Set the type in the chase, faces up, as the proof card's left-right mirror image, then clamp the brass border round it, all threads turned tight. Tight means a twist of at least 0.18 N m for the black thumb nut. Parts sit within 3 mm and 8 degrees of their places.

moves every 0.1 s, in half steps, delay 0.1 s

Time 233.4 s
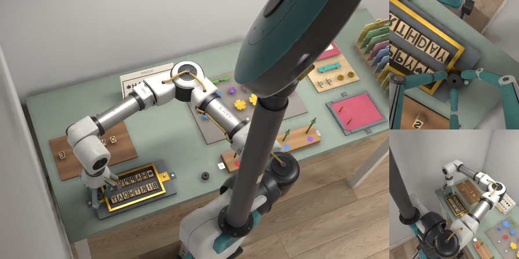C559 R467883405501600500411500454027t500481699i517510699m482510699e531804467

R500498496500504500500t500505500i496498500m504498500
Rt500499500i496498500m504497500
R500498498500510500500t500504498i495497498m504497498
R500498498500544500500t500511496i488493495m512493495
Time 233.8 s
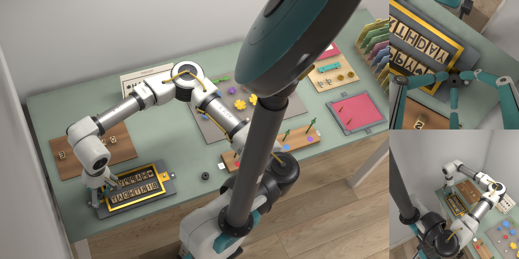C559 R467883405500600500410500456023t500482699i515508700m484509700e531804467

R500498498502586500500t500517494i481489492m519490492
R500498498502622502500t500517494i479489491m519488492
R500498496502640502500t500513496i481493493m515488494
R500498498500646502500t500510497i484496494m511489495e502494502
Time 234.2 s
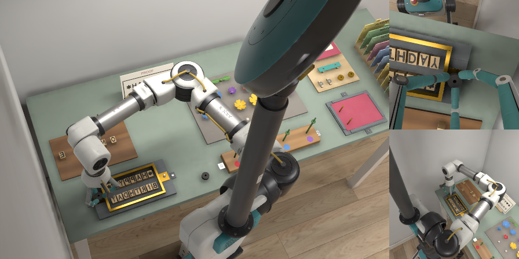C559 R468883405500600500401500511020t500484698i515506699m487510699e531804467

R498498498500648500500i484496495
R498498498500650500500
R498498498500650500500t500512496i481494493m513488494
R500498500500650500500t500514496i480493493m516487494
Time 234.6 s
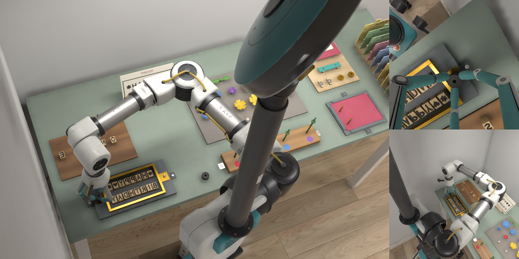C559 R467883405500600500441500581020t500484699i515507699m486509699e531803466

R500498500500650500500t500516495i478492492m518486492
R500498500502650500500
R500498498502650500500i478493492
R502498498502650500500
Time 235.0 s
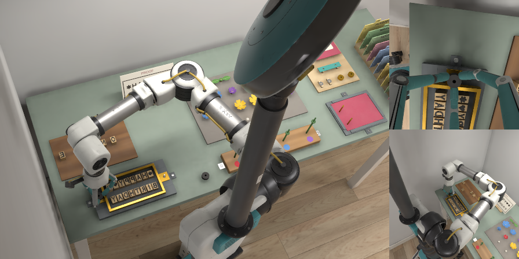C559 R467883405500600500521500598020t500484699i515507699m486509699e531803466

R502498498502650500500
R502498498500650502500
R502498498500650500500e502492502
R502498498500650500500
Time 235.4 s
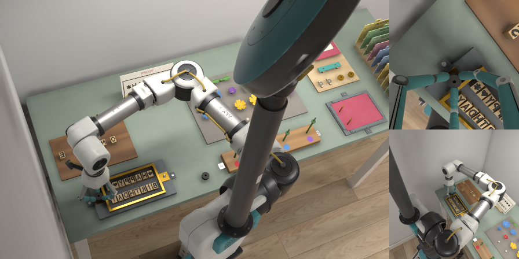C559 R467883405500600500587500550020t500484699i514507699m485509699e531802467

R502498498500650500500
R502498498502650500500
R502498498502650500500
R502498496500650500500
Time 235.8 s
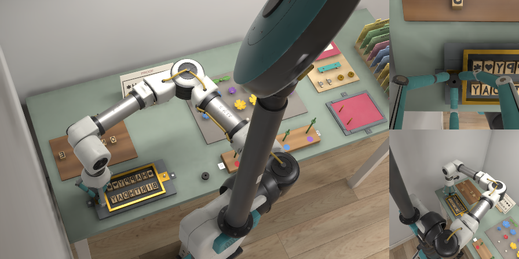C559 R467883405500600500595500468020t500484699i514507699m485508699e531801467

R502498496500650500500
R502498496500650500500
R500498496500650500500
R500498496500650500500
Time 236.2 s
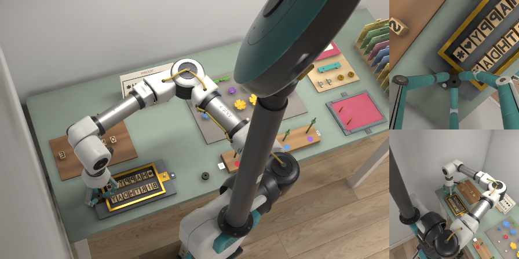C559 R467883405500600500540500408020t500484699i514507699m485508699e531801467

R500498496500650500500
R500498496500650500500
R500498496500642500500
R500498498500604500500e500490500
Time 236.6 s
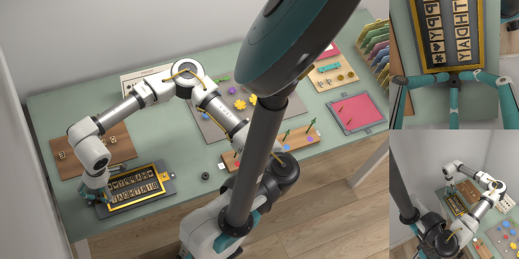C559 R468883405500600500459500409020t500484699i514507699m485508699e531800466

hold
R498498498
hold
Rt500515495i478493492
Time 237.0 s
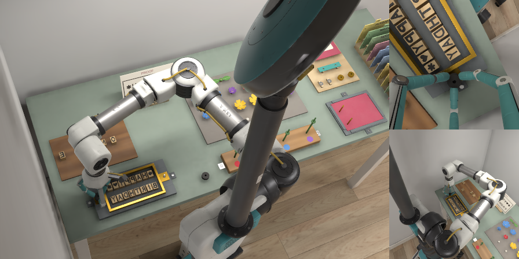C559 R468883405500600500437500422020t500484699i514507699m485508699e531799466

hold
Rt500508498i489497497m510493497
Rt500501500i500499500m500500501
R500498498500474500500t500499500i501500500m499500500
R500498498500430500500t500499500i501501500m499500500
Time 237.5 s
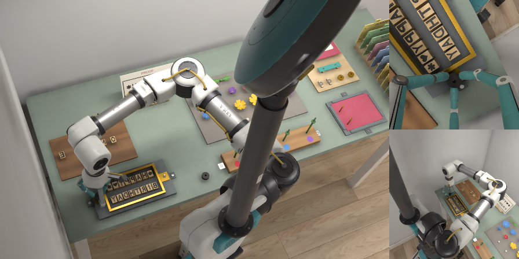C559 R467883405500600500439500420023t500482699i516508699m484509700e531799466

R500498498500390500500t500499499i501501499m498501499
R500496498502364500500t500498499i502501499m498502499
R500494496502354500500t500493500i506503500m494504500
R500494496500352500500i505503501
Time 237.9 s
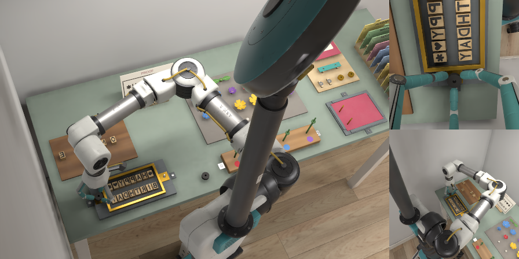C559 R467883405500600500502500400031t500478698i519510699m480511699e531800466

R500494496500350500500t500496501m497502501
R500496498500350500500i501502500
R500498498500350500500
R500498498500350500500
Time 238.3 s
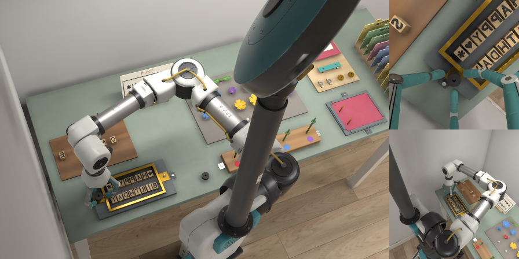C559 R467882405500600500576500435039t500474699i522513699m477513700e531801467

R500500498500350500500
R500498498500350500500
R500498498500350500500
R500498496500352500500
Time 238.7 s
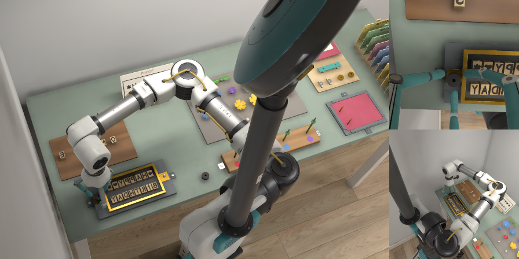C559 R467882405500600500599500513039t500474699i522513699m477513700e531802467

R500498496500352500500
R500498496500350500500
R500498498500350500500
R500498498500350500500
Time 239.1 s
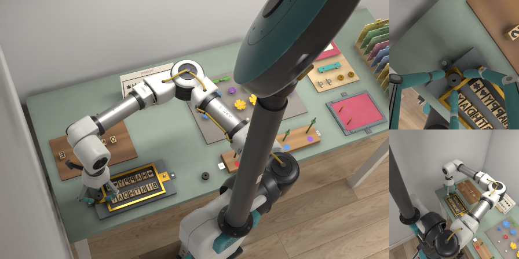C559 R467882405500600500557500582039t500474699i522513699m477513700e531803467

R500500498500350500500
R500500498500350500500
R500500498500350500500
R500500498500350500500
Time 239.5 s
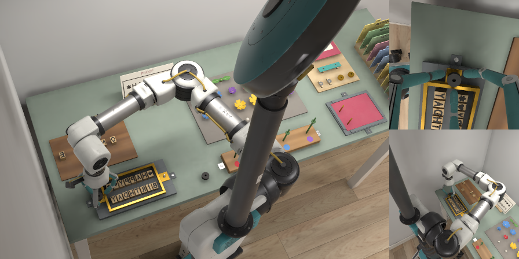C559 R467882405500600500477500597039t500474699i522513699m477513700e531803467

R500502498500350500500
R500502498500350500500e500498500
R502502498500350500500
R502500498500350500500
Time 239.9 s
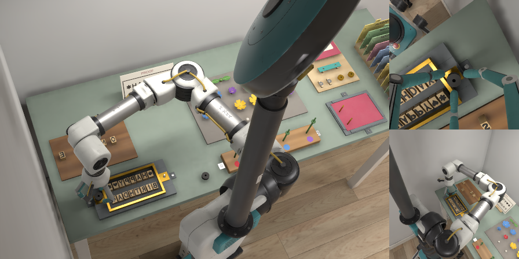C559 R467883405500600500412500547039t500474699i522513699m477513700e531803467

R500500496500350500500
R500500496500352500500
R500500496500376500500
R500498498502420500500
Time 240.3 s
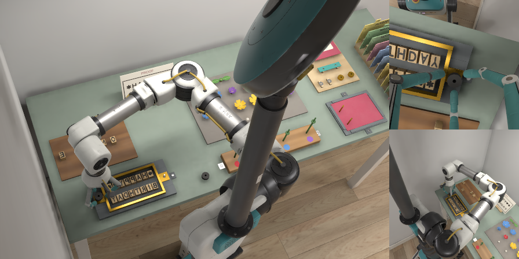C559 R467883405500600500405500469039t500474699i522513699m477513700e531804467

R500498498
hold
hold
hold
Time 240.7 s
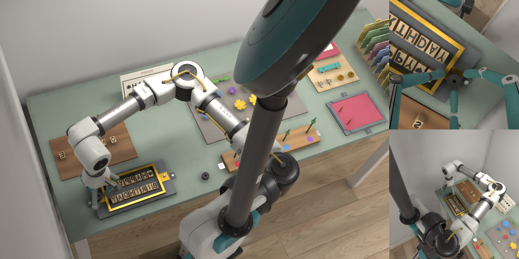C559 R467883405500600501412500453039t500474699i522513699m477513700e531804467

Rt500503500i498498500m503498500
R500498496500502500500t500505500i496497500m505497500
Rt500505500m505497500
R500498496500504500500t500505500i496498500m505497500
Rt500505500i496498500m505497500
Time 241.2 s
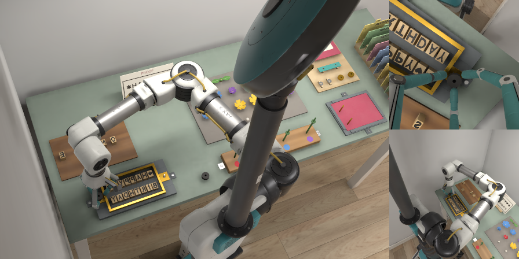C559 R467883405500600500411500454028t500480699i518511699m483510700e531803467

R500498498500504500500t500505500i496498500m505497499
Rt500499500i496498500m501500499
R500498498500510500500t500503499i497498499m505497498
R500498496500544500500t500510497i490494496m513492495
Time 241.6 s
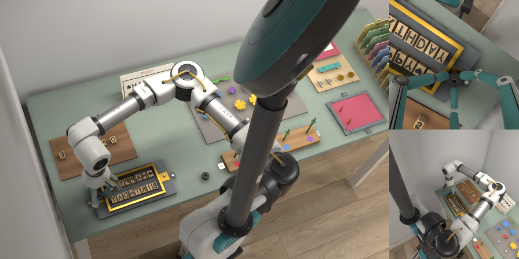C559 R467883405500600500410500456024t500482700i515509700m484510700e531804467

R500498498500586500500t500513496i486492495m517490494
R500498496500622500500i486493495
R500498496500638500500m515490494
R500498496500646500500m514489494
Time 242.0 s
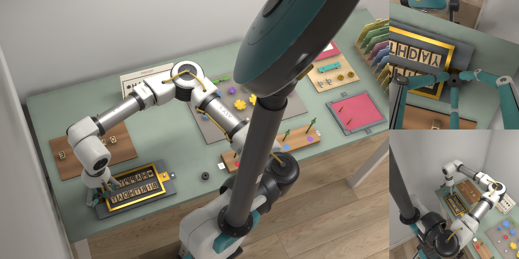C559 R467883405500600500400500501021t500484699i515508699m486509699e531804467

R500498496500648500500
R500498496500650500500
R500498496500650500500
R500498496500650500500e502494502
